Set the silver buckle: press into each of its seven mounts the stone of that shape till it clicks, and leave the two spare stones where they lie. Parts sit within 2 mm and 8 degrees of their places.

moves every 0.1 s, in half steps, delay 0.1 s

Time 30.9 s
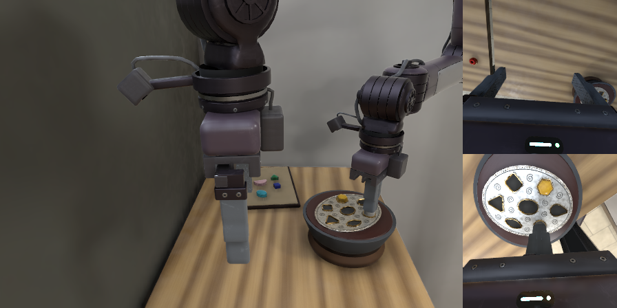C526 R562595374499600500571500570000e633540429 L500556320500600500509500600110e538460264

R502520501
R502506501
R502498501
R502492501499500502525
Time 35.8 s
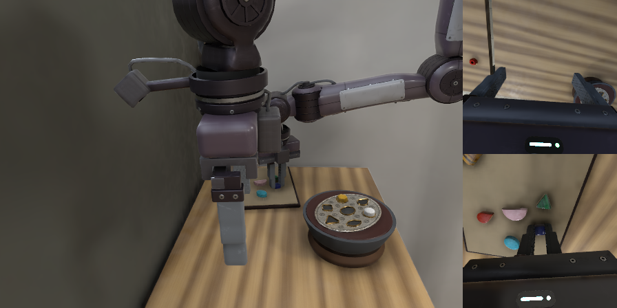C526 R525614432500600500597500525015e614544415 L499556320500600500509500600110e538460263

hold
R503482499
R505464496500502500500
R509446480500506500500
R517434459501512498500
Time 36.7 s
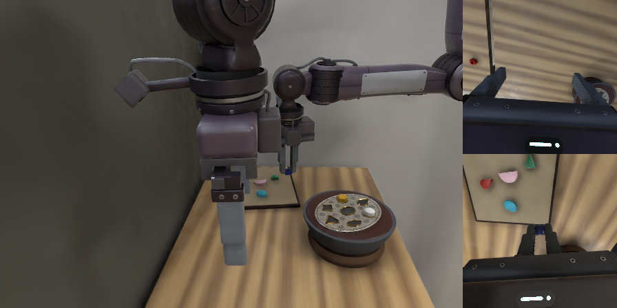C526 R531595416500600501600500509015e621544415 L499556320500600500509500600110e538460263

R537470402500522500500e515498519
R537478402500522500500e505498521
R536486406498524499500
R533496416498522499500
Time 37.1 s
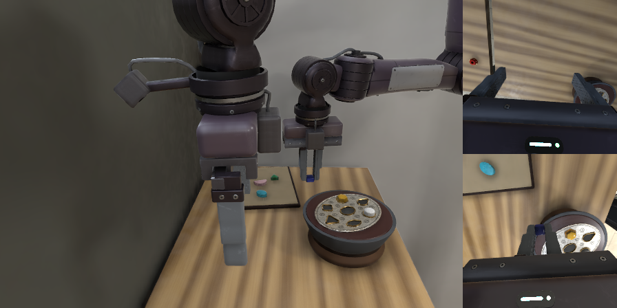C526 R539589394500600501600500492015e625543420 L499556320500600500509500600110e538460264

R525508436499520502500
R518518458499516502500
R509522480
R503520495498502499500
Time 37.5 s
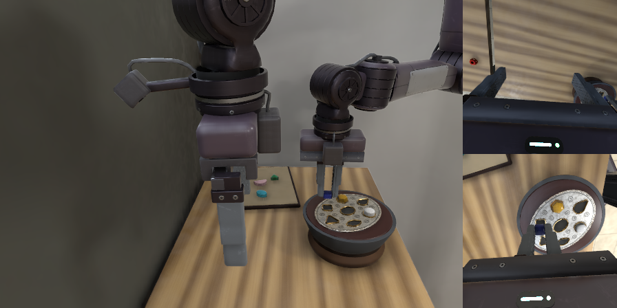C526 R544592382500600501598500479015e623543424 L499556320500600500509500600110e538460264

R502510501
R504504502
hold
hold
R502504501
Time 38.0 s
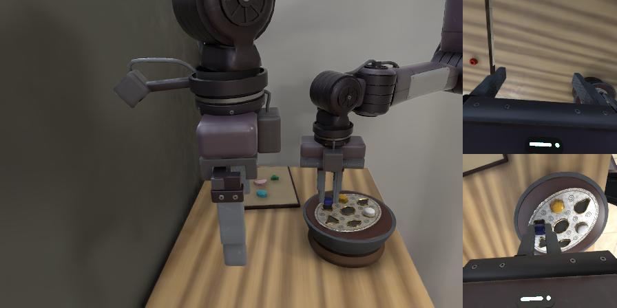C526 R544594381500600500598500479015e624543423 L499556320500600500509500600110e538460264

R502512501
R502512501
R502510501
R502506501
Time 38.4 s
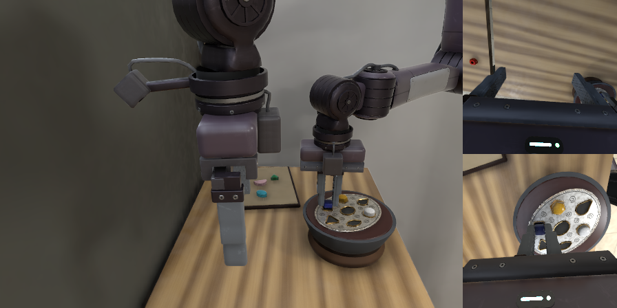C526 R544596381500600500598500479015e624543423 L499556320500600500509500600110e538460264

R502504501500500500510
R502502501500500500506
hold
hold
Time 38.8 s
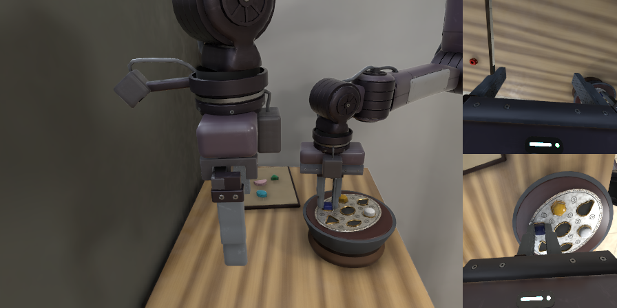C526 R544597381501600500598499479016e624543422 L499556320500600500509500600110e538460264

hold
hold
hold
hold
R504490502
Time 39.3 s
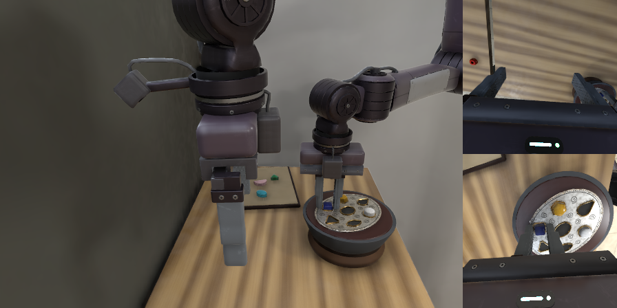C526 R543597381501600500598499479021e624543422 L499556320500600500509500600110e538460264

R502480501
R502484501
R502492501
hold
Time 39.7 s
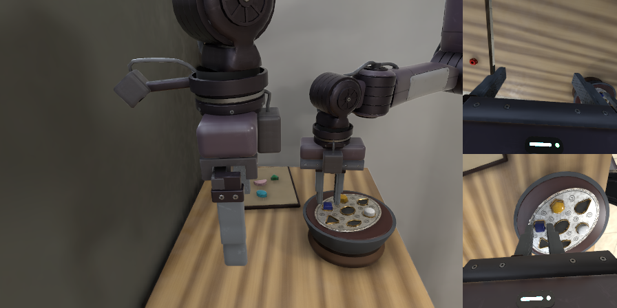C526 R544594381501600500598499479021e624543423 L499556320500600500509500600110e538460264

hold
R502500501500500500478
hold
hold
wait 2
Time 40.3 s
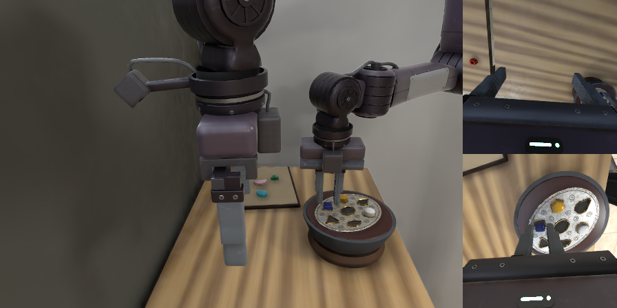C526 R543594381501600500598499479012e623543423 L499556320500600500509500600110e538460264

hold
hold
R504502502
R504506502
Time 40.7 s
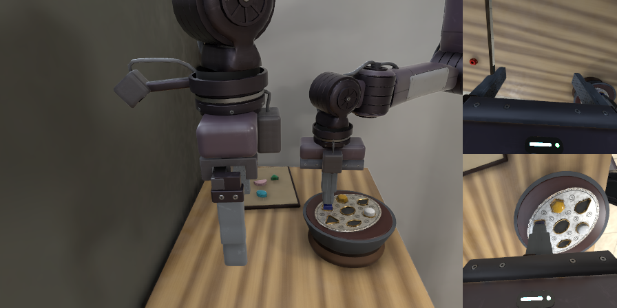C526 R543595381501600500598499479000e624543423 L499556320500600500509500600110e538460264

R502512501
R502516501
R502524501
R502532501
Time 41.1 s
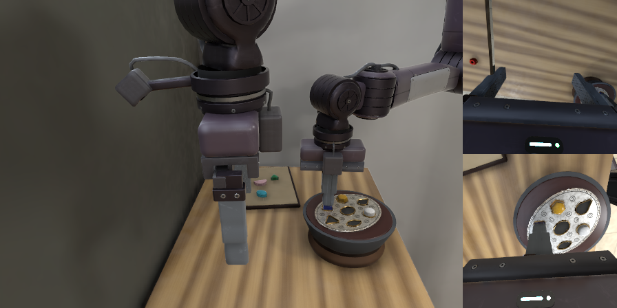C526 R544595381500600500598500479000e624543422 L500556320500600500509500600110e538460264

R502532501
R502530501
R502518501
R502506501
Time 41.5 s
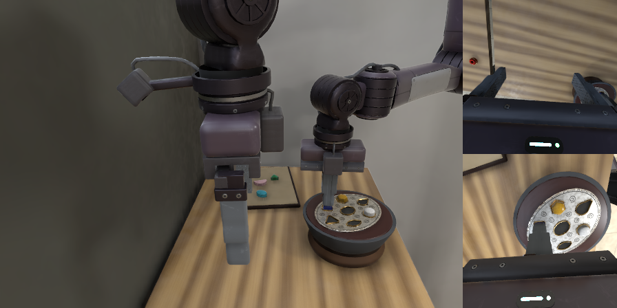C526 R544595381500600500598500479000e623543422 L499556320500600500509500600110e538461264

R502498501
R502492501499500502523
R504492500
hold
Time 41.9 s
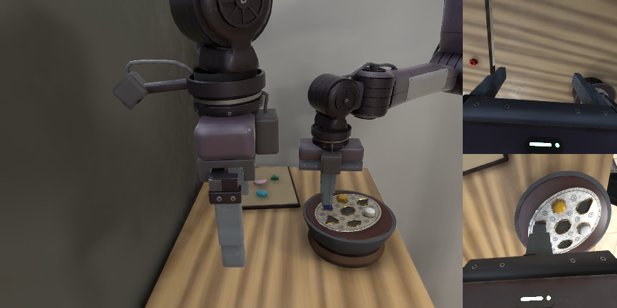C526 R543595381501600500598499479000e624543423 L499556320500600500509500600110e538460263

hold
R502498501
hold
hold
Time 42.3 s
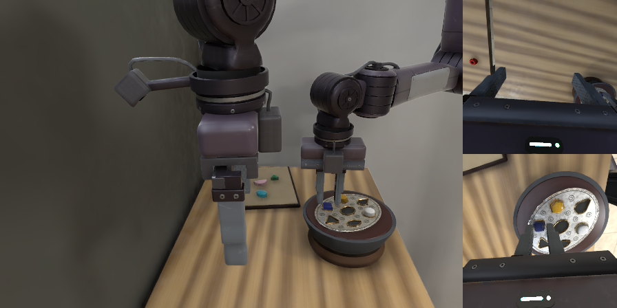C526 R544594381500600500598500479023e624543423 L499556320500600500509500600110e538460264

hold
hold
hold
hold
R502484505
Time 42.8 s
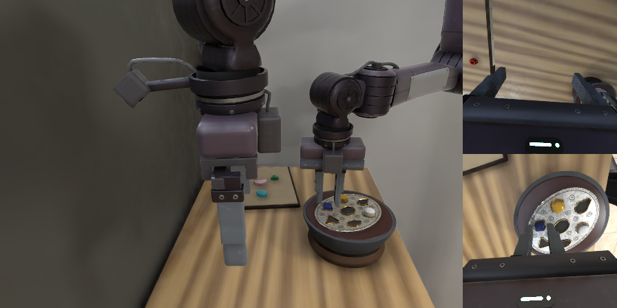C526 R544594381500600500598500479023e624543423 L499556320500600500509500600110e538460263

R498472512
R486474538500504500500
R475480564500508500500
R467490582500510500500
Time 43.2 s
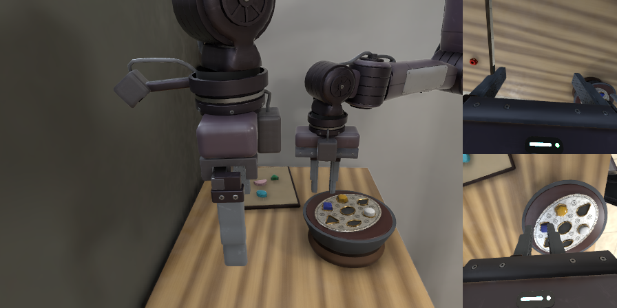C526 R540589389500600500597500476023e624543423 L499556320500600500509500600110e538460264

R463498591500510500500
R461504595502512501500
R461506595502512501500
R461508595502512501500
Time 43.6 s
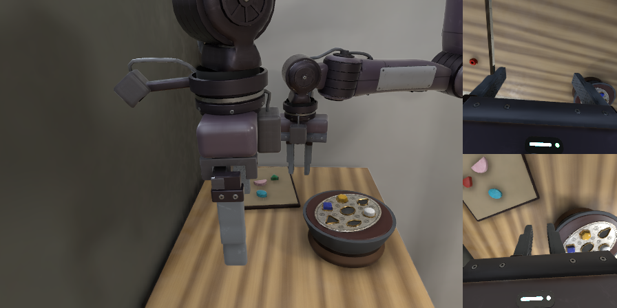C526 R531590409500600500595500468023e621544419 L499556320500600500509500600110e538460264

R461512595500514500500
R461514595500514500500
R462516593502512501500
R462518593502512501500
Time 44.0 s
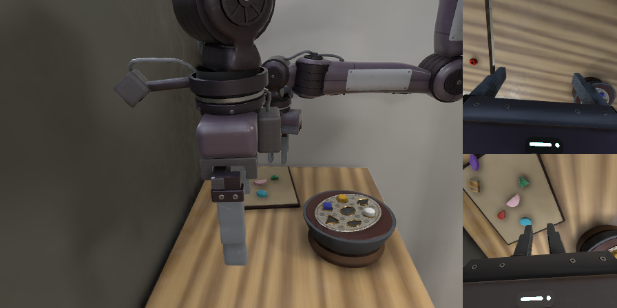C526 R524593428501600500591499459023e614544417 L499556320500600500509500600110e538460263

R463520591502512501500
R463524591502512501500
R464528589502512501500
R467532582499512502500
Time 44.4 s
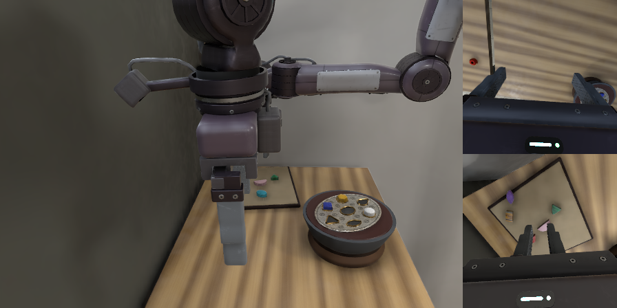C526 R514599450501600500587499450023e599543420 L499556320500600500509500600110e538460263

R472534569499512502500
R481536549502510501500
R490534531502508501500
R497528514
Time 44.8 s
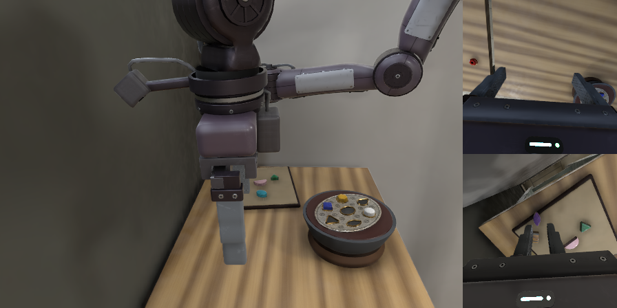C526 R509607462501600499582499443023e590540423 L499556320500600500509500600110e538460263

R501518503502502501500
R504510497
hold
hold
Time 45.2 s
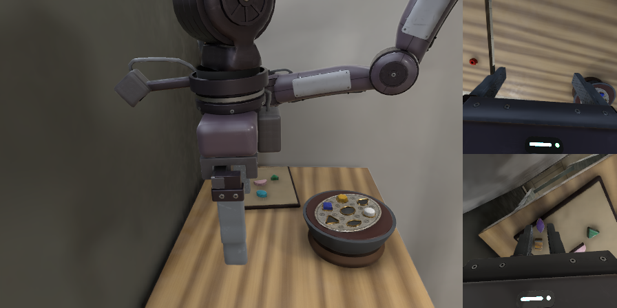C526 R509610462500600500582500443023e589540423 L499556320500600500509500600110e538460263

hold
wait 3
R503496499
hold
hold
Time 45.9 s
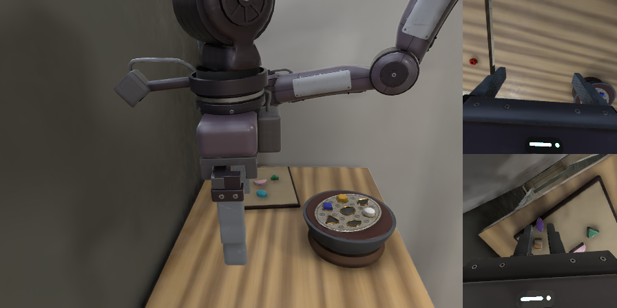C526 R509610462500600500582500443023e589540423 L499556320500600500509500600110e538460263

R503500499
hold
R501506498500498500500
R502512496500496500500
R503514499
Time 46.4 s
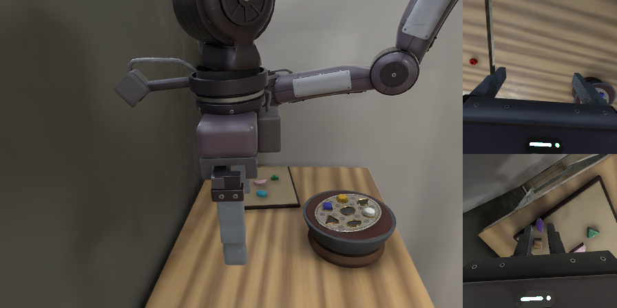C526 R509610462500600500582500443023e589540423 L499556320500600500509500600110e538460263

R502514501
R502510501
R503506499
hold
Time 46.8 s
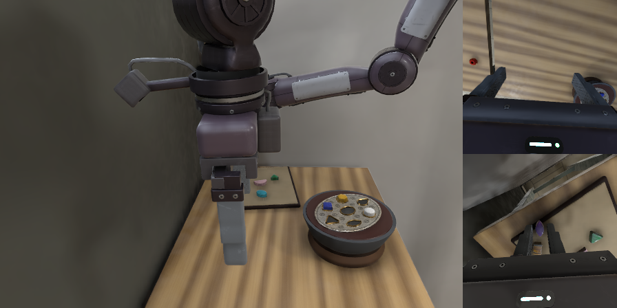C526 R509614462501600500583500444023e589540423 L499556320500600500509500600110e538460263

hold
R502498501500500500477
hold
hold
hold
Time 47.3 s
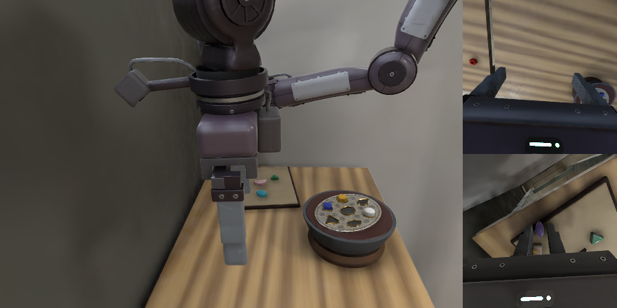C526 R509614462501600500583499444014e588540423 L499556320500600500509500600110e538460263

hold
hold
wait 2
R504482497
R505464491500496500500
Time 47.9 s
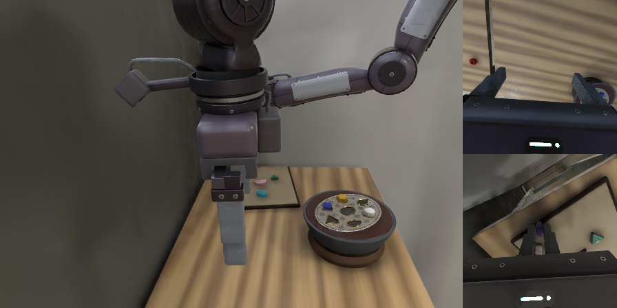C526 R509613462500600500583500444012e589540423 L499556320500600500509500600110e538460263

R515452472500482500500
R526446451500464500500
R535448430500448500500
R541454415500436500500
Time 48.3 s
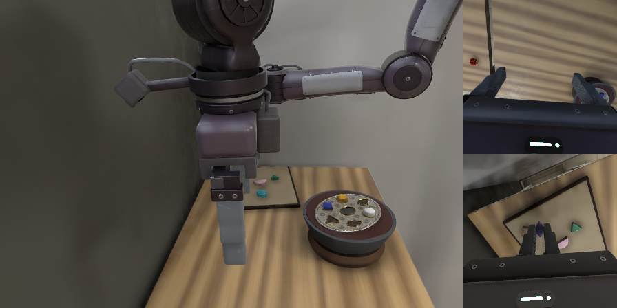C526 R513602452500600501594500466012e599543420 L499556320500600500509500600110e538460263

R545464406498432499500
R546470405498432499500
R546474405498434499500e550504474
R545476404498434499500e545500474
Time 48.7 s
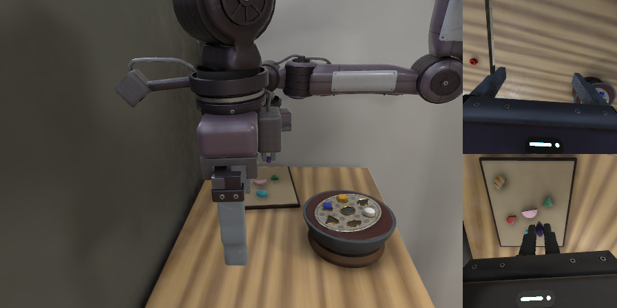C526 R522595434500600500599500511012e609544416 L499556320500600500509500600110e538460263

R545480404500432500500e543498480
R547482403500432500500
R547484403498434499500
R547486403498434499500
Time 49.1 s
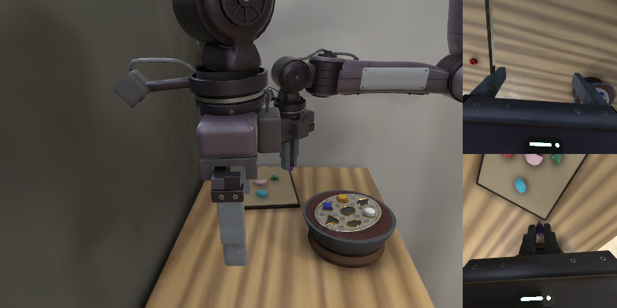C526 R531591412499600501581500558012e621544412 L499556320500600500509500600110e538460263

R547490403498432499500
R546492405500432500500
R546494405500434500500
R546496405498434499500
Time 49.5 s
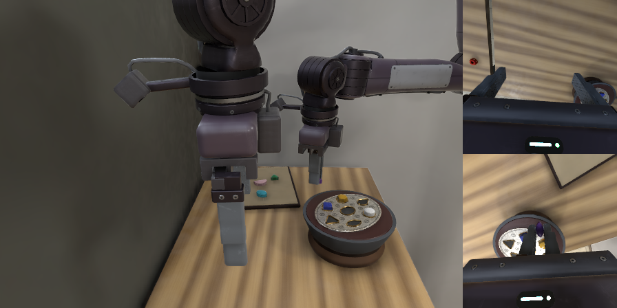C526 R541589391499600501542500591012e628543412 L499556320500600500509500600110e538460264

R543502410499434497500
R539506419501436498500
R530512439500442500500
R522518459498456499500
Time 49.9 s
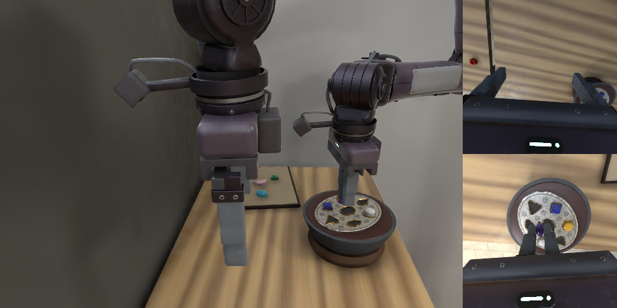C526 R550590370500600501488499599012e627543414 L499556320500600500509500600110e538460264

R513520480498476499500
R505518496
hold
R501502503
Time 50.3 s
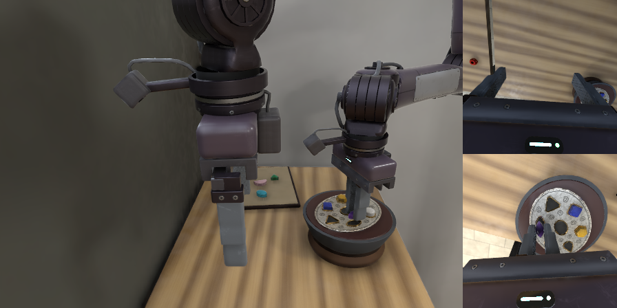C526 R552594368500600501478499597012e626543415 L499556320500600500509500600110e538460264

R502500501
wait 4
R503500504
hold
hold
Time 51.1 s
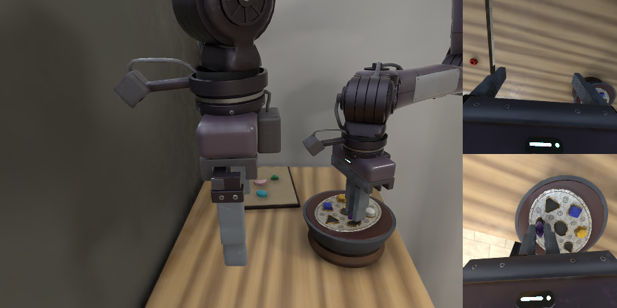C526 R552594368500600500478500598012e626543415 L499556320500600500509500600110e538460264

hold
R501506503500498500500
R501512503
R504512502
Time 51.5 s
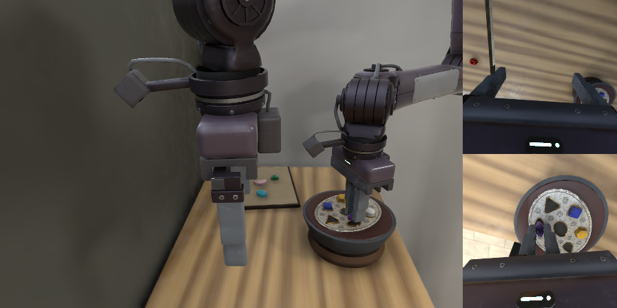C526 R552595368500600501477500597012e625543416 L499556320500600500509500600110e538460264

R504508502
R502506501
R502506501499500502510
R504504502500500500507
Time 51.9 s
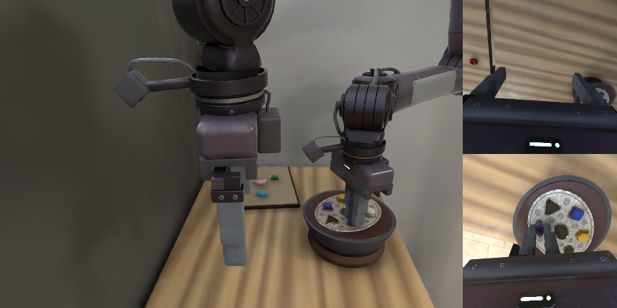C526 R552597368500600500477500597012e625543417 L499556320500600500509500600110e538460264

hold
hold
hold
R502498501
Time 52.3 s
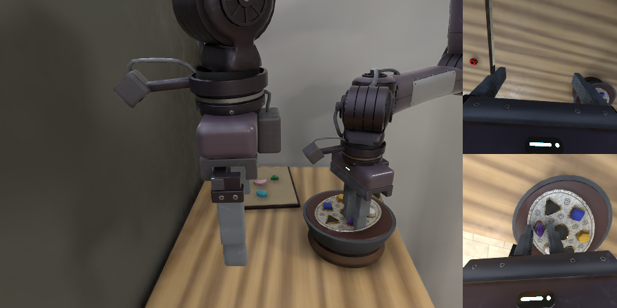C526 R552597368501600501477500597019e625543417 L499556320500600500509500600110e538460264

hold
hold
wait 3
R502490501
R504482502
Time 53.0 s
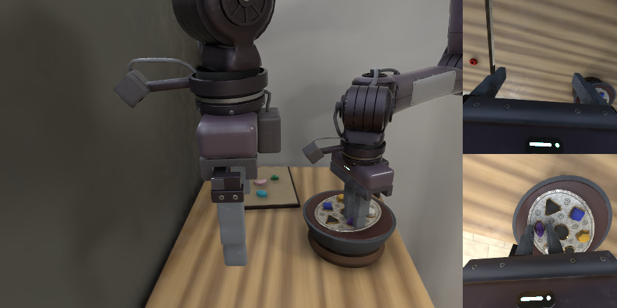C526 R552596368500600501477500597019e625543417 L499556320500600500509500600110e538460264

R504484502
hold
R502496501
R502498501499500502481
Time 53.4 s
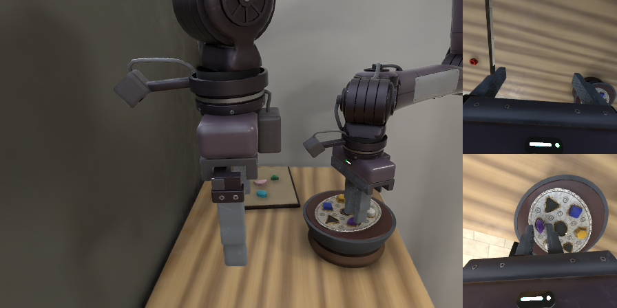C526 R552594368501600501477500597019e626543416 L499556320500600500509500600110e538460264

hold
hold
hold
hold
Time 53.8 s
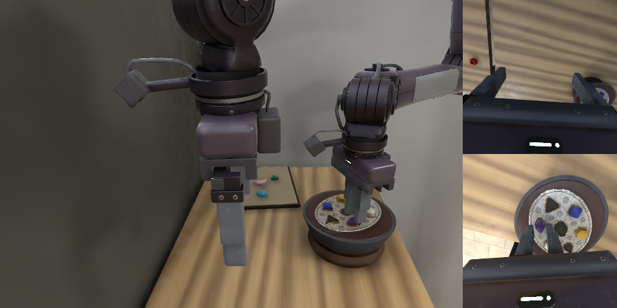C526 R552594368500600500477500597014e626543416 L499556320500600500509500600110e538460264

hold
hold
R501502503
R501506503
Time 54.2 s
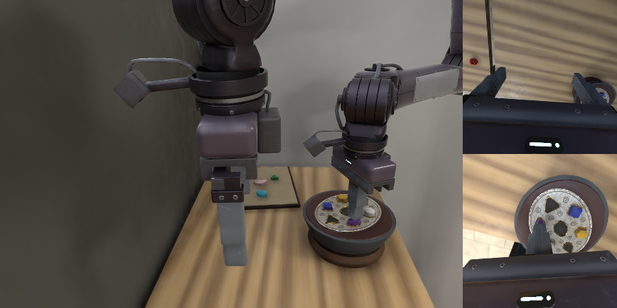C526 R552594368500600500477500597000e626543416 L499556320500600500509500600110e538460264

R504512502
R504516502
R504524502
R504530502
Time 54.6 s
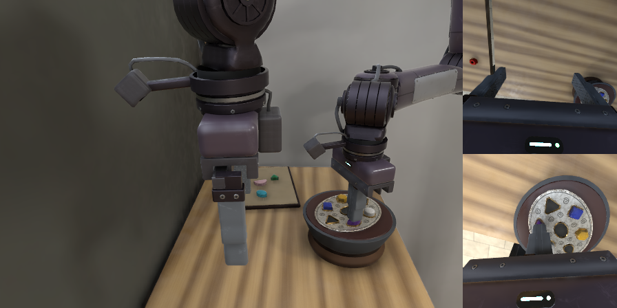C526 R552595368499600500477500597000e625543417 L499556320500600500509500600110e538460264

R504532502
R504530502
R504518502
R504506502
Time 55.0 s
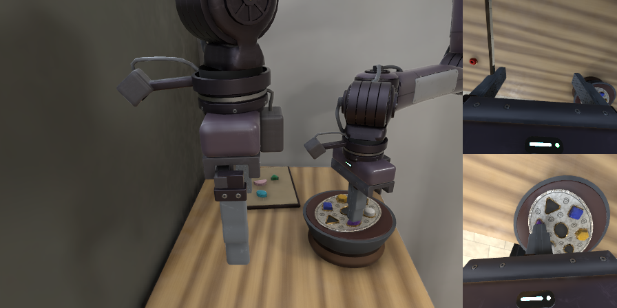C526 R552595368499600500477500597000e625543417 L499556320500600500509500600110e538461264

R504498502
R504492502500500500520
R504490502
hold
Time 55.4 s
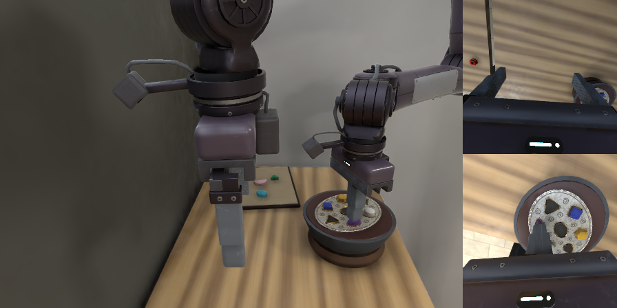C526 R552595368500600500477500597000e626543416 L499556320500600500509500600110e538461264

hold
hold
hold
hold
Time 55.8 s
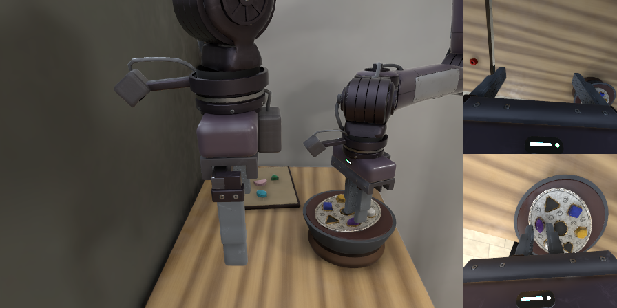C526 R552594368500600500477500597020e626543416 L499556320500600500509500600110e538460264

hold
hold
R502486505
R498472512500500500507e508498472
R488472539500502500500
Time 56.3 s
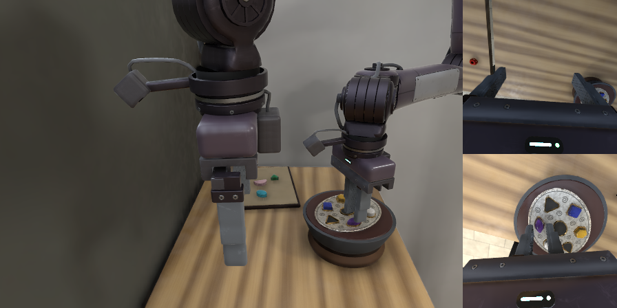C526 R552593368500600500477500597020e626543415 L499556320500600500509500600110e538460264

R479480568500504500500
R470490590500506500500
R467500600500508500500
R465506604497508505500
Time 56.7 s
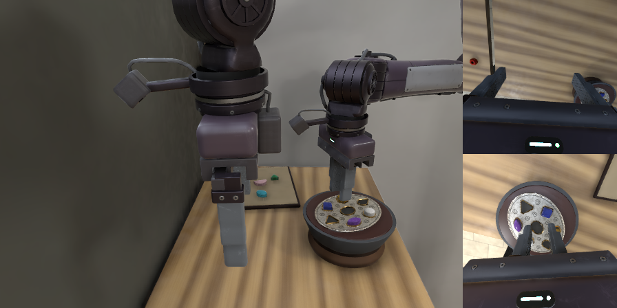C526 R547589381500600500480500598027e630542410 L499556320500600500509500600110e538460264

R465510604495508509500
R466514602496508507500
R466516602499508506500
R467520600503510504500
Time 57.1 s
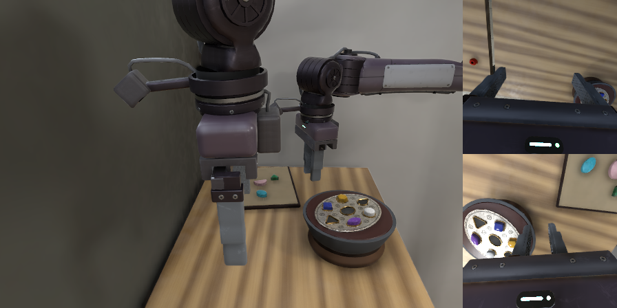C526 R538592407496600497487503599027e627542404 L499556320500600500509500600110e538460264

R465522599503510499500
R465526599502508496500
R466530598503508495500
R471534589505508496500
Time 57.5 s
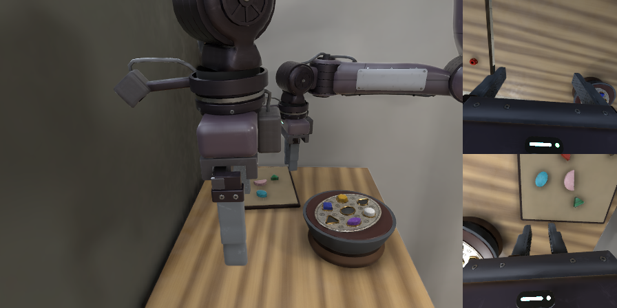C526 R531597428497600498493502600027e616544408 L499556320500600500509500600110e538460263

R475536577505508496500
R484538555502508496500
R491538534500506500500
R499530515
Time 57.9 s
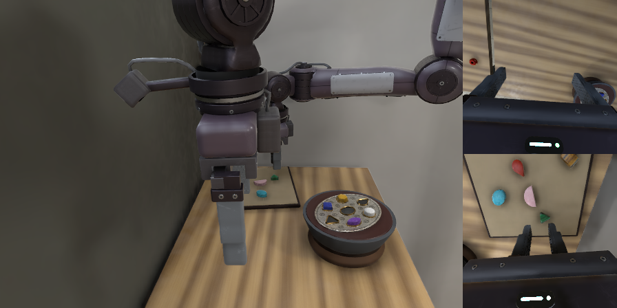C526 R525606443501600500499500600027e609544417 L499556320500600500509500600110e538460263

R501520503
R503510499
hold
hold
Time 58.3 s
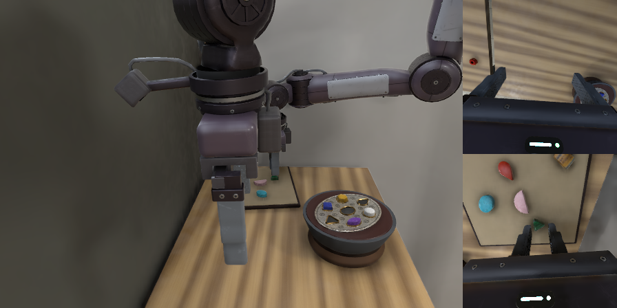C526 R525610444500600500500500600027e609544419 L499556320500600500509500600110e538460263

hold
hold
R501498498
R502498496
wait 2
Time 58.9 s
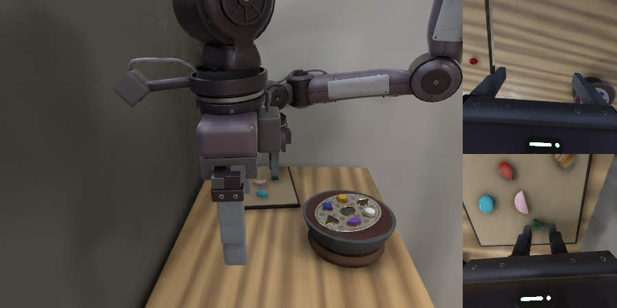C526 R525610444500600500500500600027e609544419 L499556320500600500509500600110e538460263

hold
R502506501
R502512501
R502514501
